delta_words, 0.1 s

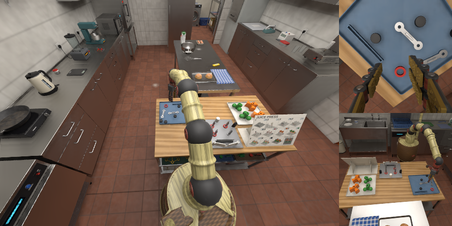R 34 804 836, 0 100 0, -58 0 -81, 53. Base. Camera 1792, 0 78 62, 100 0 0

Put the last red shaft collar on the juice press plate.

R left 47 down 7 away 22 cw 1 B500500500
